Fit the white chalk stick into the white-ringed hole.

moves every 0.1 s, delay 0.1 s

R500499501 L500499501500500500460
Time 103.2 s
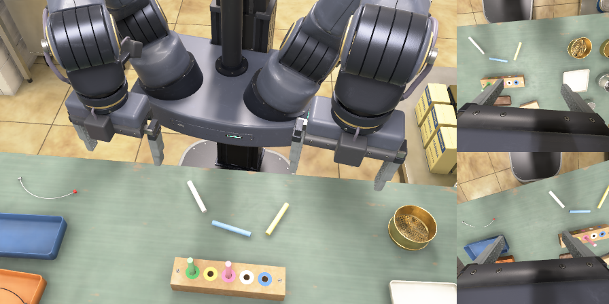C553 R457634353500600500596500474110e434561427 L539622333500600500597500474110e567561406

L494503504502498500460
L485510508505495500460
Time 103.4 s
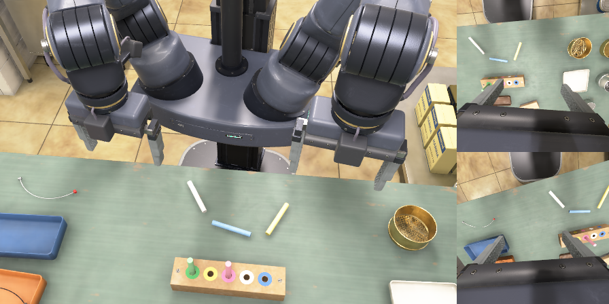C553 R457634353500600500596500474110e434561427 L539622333500600500597500474108e567561406

L475518512509492501460
L468523515512490502460
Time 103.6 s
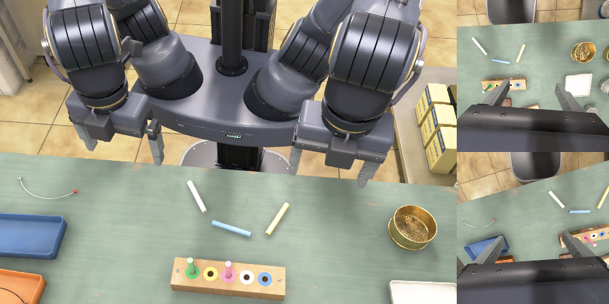C553 R457634353500600500597500474110e434561427 L535624335500600505598501479080e566561405

L465525516514488502463
L465525517514488501500
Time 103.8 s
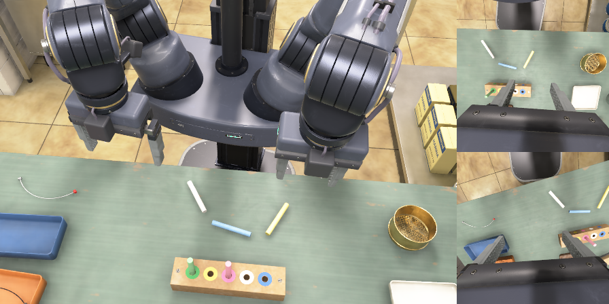C553 R457634353500600500597500474110e434561426 L528630338497599514599504487060e564562401

L465526517515488501500
L464526517515488502500
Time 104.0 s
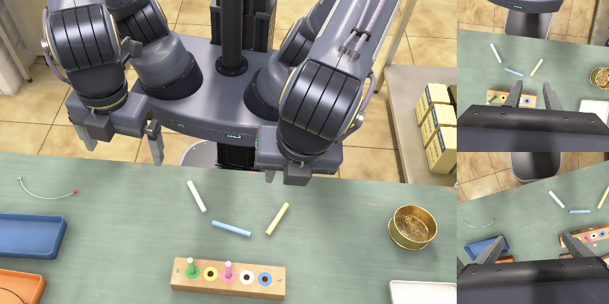C553 R457634353500600500597500474110e434561426 L521635341495597524600506496035e561563396

L465527517514487502500
L466527516514487502500
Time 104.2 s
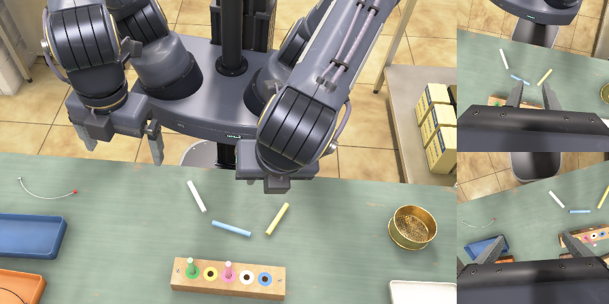C553 R457634353500600500597500474110e434561427 L513641344492594534600507506035e558565391

L465528516514487502500
L465529516514487502500
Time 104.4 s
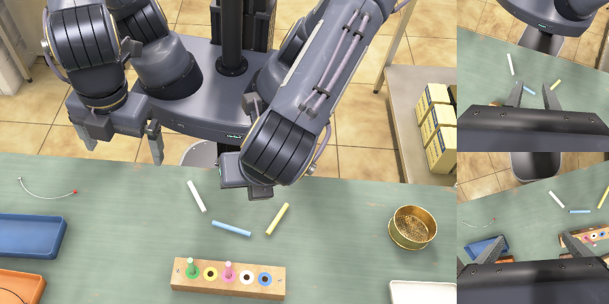C553 R457634353500600500597500474110e434561427 L506647348487589543598507516035e554567386

L467529516514488502500
L469529515514488502500
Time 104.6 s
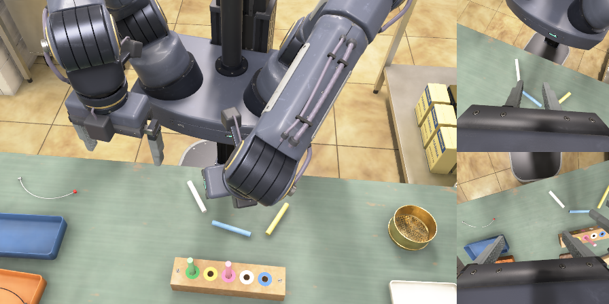C553 R457634353500600500597500474110e434561427 L499653351482585550597505525035e551570381

L470530514514488502500
L474528512512489502500
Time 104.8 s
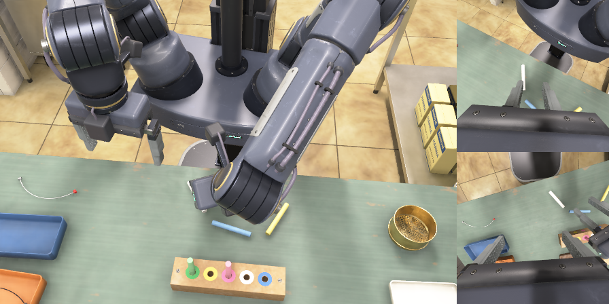C553 R457634353500600500597500474110e434561427 L492660354476579557594503534035e548573376

L480526510509491502500
L488522507505495501500
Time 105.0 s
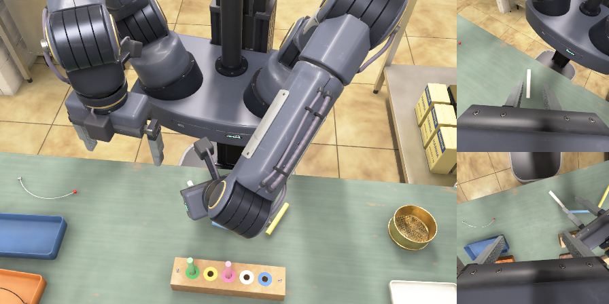C553 R457634353500600500597500474110e434561427 L487666356471573562591501541035e545577371

L494515504503498500500
L497506501501499500500
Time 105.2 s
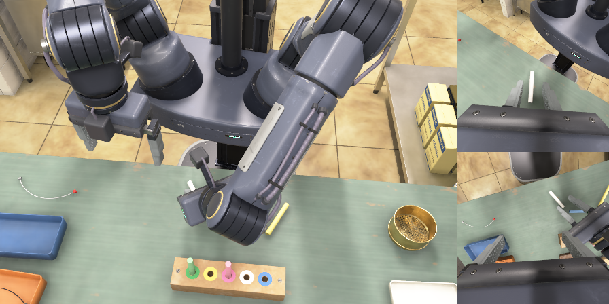C553 R457634353500600500597500474110e434561427 L485670357469571563590500544035e543580368

hold
hold
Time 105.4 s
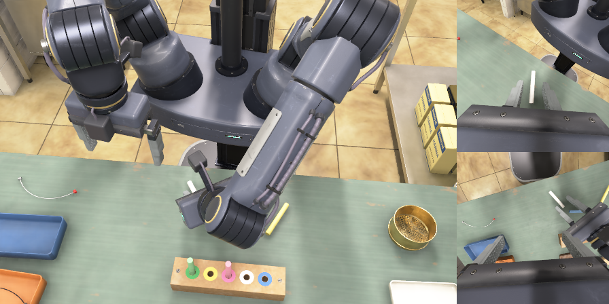C553 R457634353500600500597500474110e434561427 L484671357469571564590500544035e543581367

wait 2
R500500501
L501499502
hold
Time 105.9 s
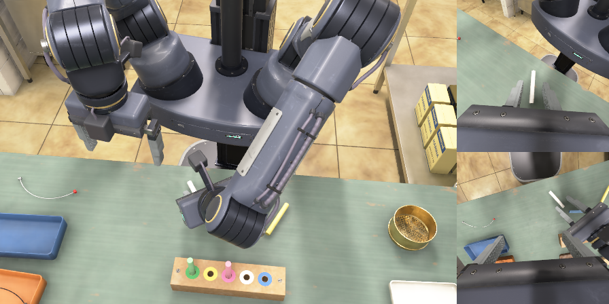C553 R457634353500600500597500474110e434561427 L484671357469571563590500545035e543581367

hold
L500501501
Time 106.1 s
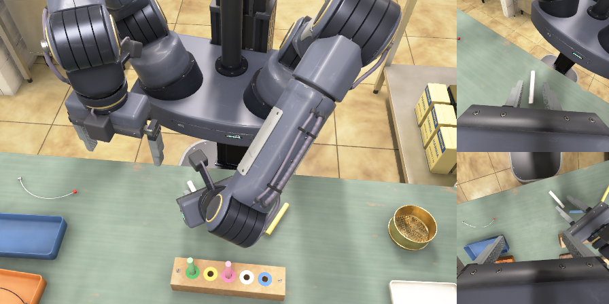C553 R457634353500600500597500474110e434561427 L485671357469571563590500544035e543581367

L500508501
L500516501
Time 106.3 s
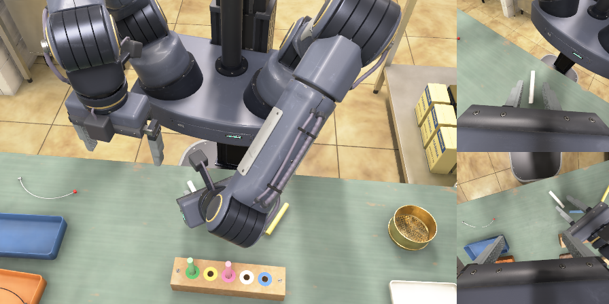C553 R457634353500600500597500474110e434561427 L485671357469571563590500544035e543581367

L500519500
L500516500
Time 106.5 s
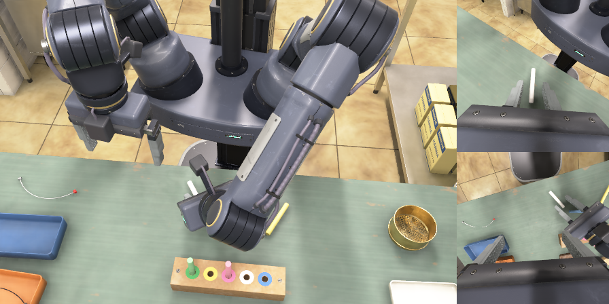C553 R457634353500600500597500474110e434561427 L485675357469571563590500544035e542582366

L500511500
L500506501499500501500
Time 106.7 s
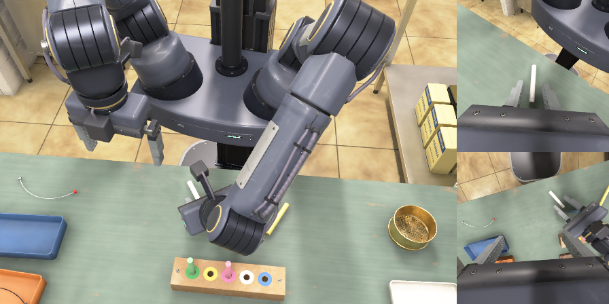C553 R457634353500600500597500474110e434561427 L485678357469571563590500544035e542584364

L500503501
L500500501
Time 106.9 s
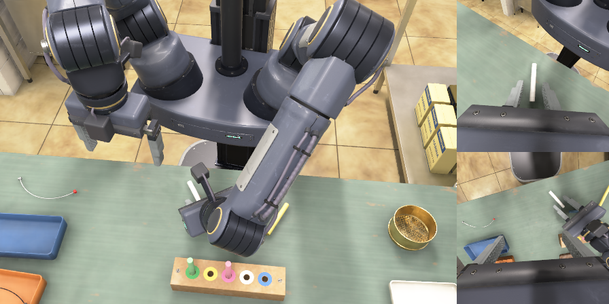C553 R457634353500600500597500474110e434561427 L485680357468571563590501544035e541585364

hold
hold
L500499501500500500464
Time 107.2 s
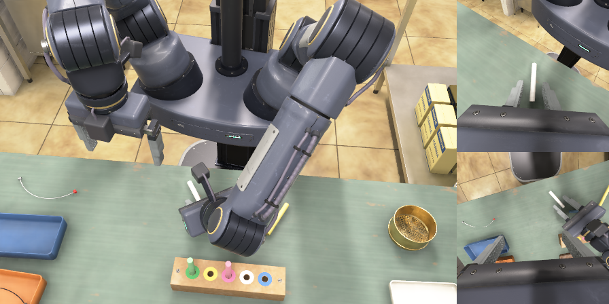C553 R457634353500600500597500474110e434561427 L485680357468571563590501544035e542585364

hold
hold
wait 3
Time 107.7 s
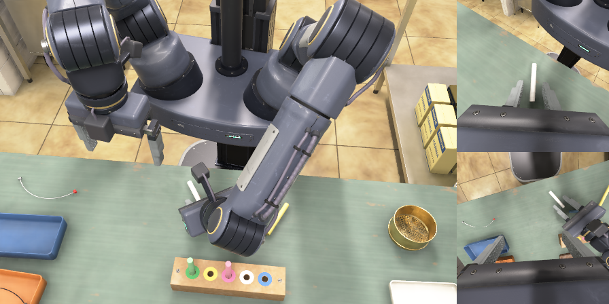C553 R457634353500600500597500474110e434561427 L485680357468571563590501544035e542585364

hold
hold
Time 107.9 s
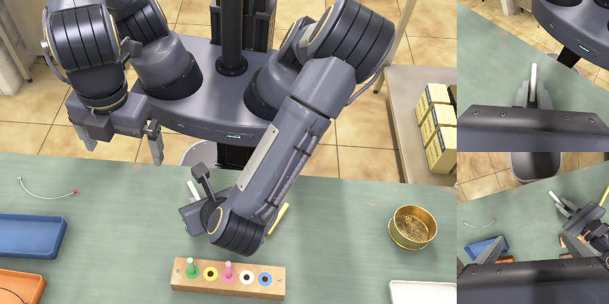C553 R457634353500600500597500474110e434561427 L485680357468571563590501544010e542585364

hold
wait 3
L504491499497501500500
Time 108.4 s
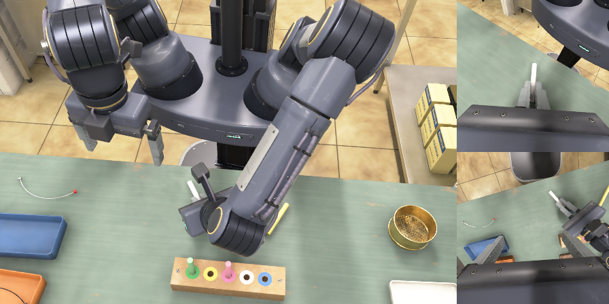C553 R457634353500600500597500474110e434561427 L485680357468571563590501544008e542585364

L507483498493503500500
L508479497488506501500
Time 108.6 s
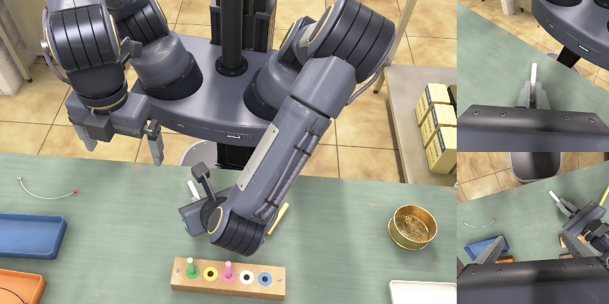C553 R457634353500600500597500474110e434561427 L485679357468572562590501544008e542584364

L508481496485508501500
L508482494483509501500
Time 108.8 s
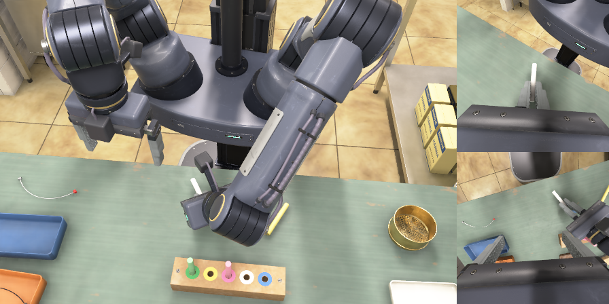C553 R457634353500600500597500474110e434561427 L487674356470576558591505540008e544580368

L509483494483509501500
L508483493483509501500
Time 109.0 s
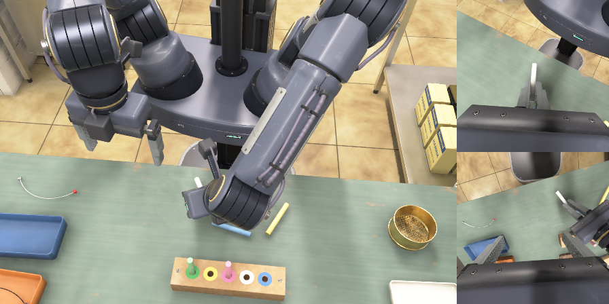C553 R457634353500600500597500474110e434561427 L488671355473582550594510534008e545575373

L508484491484509501500
L508485490483509501500
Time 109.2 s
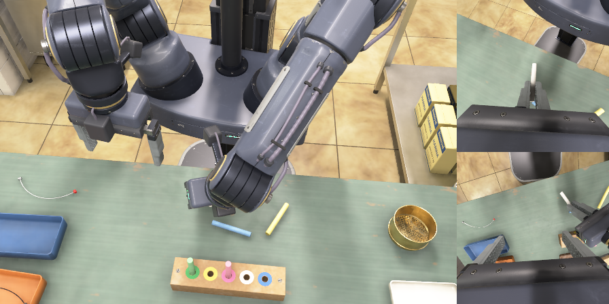C553 R457634353500600500597500474110e434561427 L490667353475588541595515526008e547572378

L509486489483509501500
L509487489483509501500
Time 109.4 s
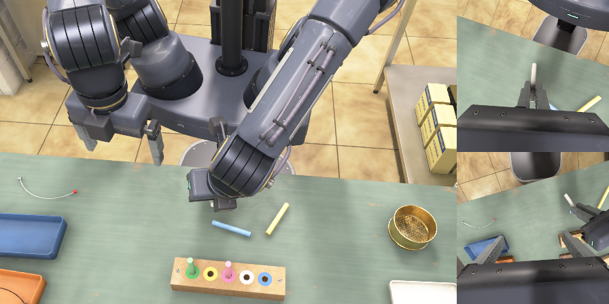C553 R457634353500600500597500474110e434561427 L492664351477592532597518517008e549569382

L509487488483509501500
L508488487483508501500
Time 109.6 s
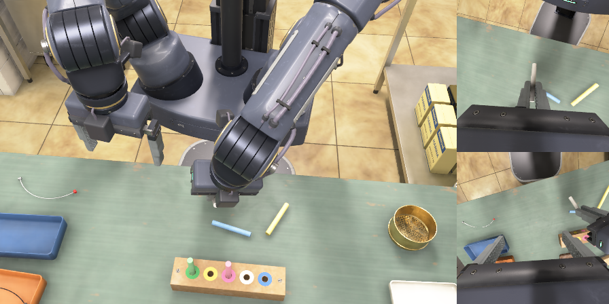C553 R457634353500600500597500474110e434561427 L494662348478595522597521509008e552566386

L508489486484508502500
L509491485483509502500
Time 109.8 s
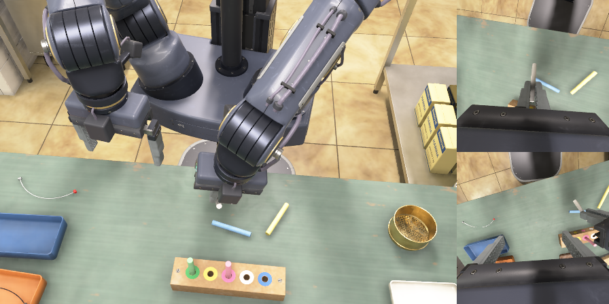C553 R457634353500600500597500474110e434561427 L495659346478597512598522500008e554565390

L509491485483509501500
L508492485483508501500
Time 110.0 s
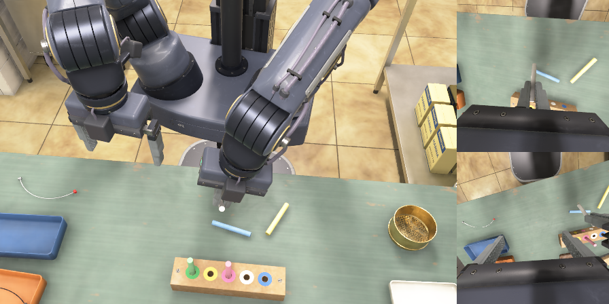C553 R457634353500600500597500474110e434561427 L497657342477597501597523491008e556563394

L507493485483508501500
L508494484483508501500
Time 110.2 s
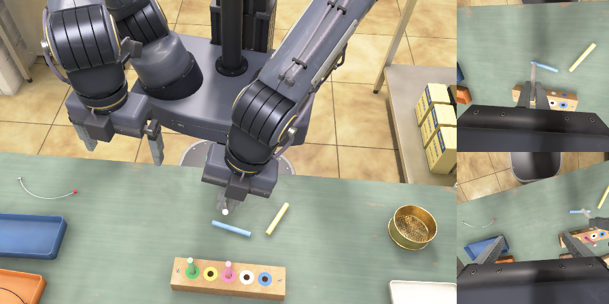C553 R457634353500600500597500474110e434561426 L499656339476597491596522482008e558562397

L508495483483509501500
L508496483484509502500
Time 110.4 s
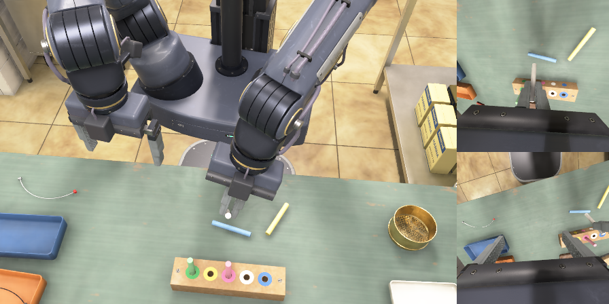C553 R457634353500600500597500474110e434561426 L501655335474595481594520474008e560562399

L508496483484508502500
L508497483483508501500
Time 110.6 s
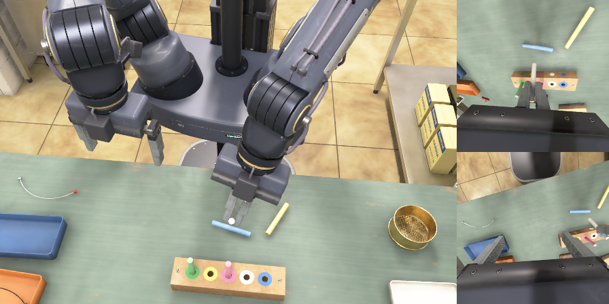C553 R457634353500600500597500474110e434561426 L502654331472592472592518465008e562561401

L507498483482509501500
L507500483483509501500
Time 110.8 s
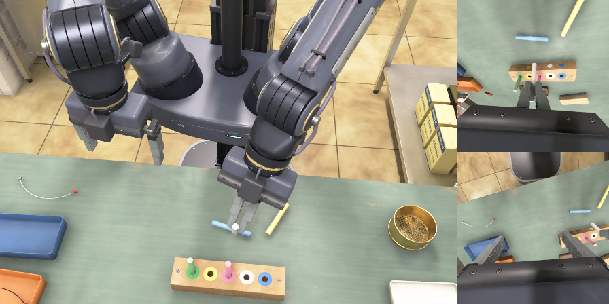C553 R457634353500600500597500474110e434561426 L504653328469587463590514458008e564561402

L507501483484508501500
L507503483485508501500
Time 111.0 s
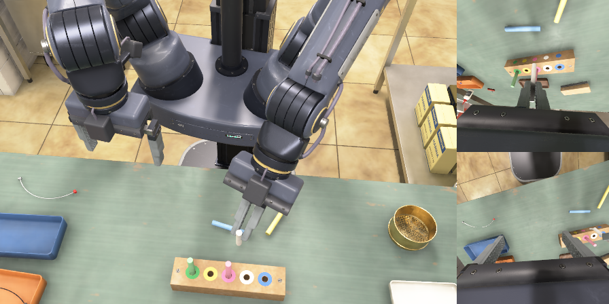C553 R457634353500600500597500474110e434561426 L505654324465582454587509451008e565561403

L506505484486507501500
L505510486491504501500
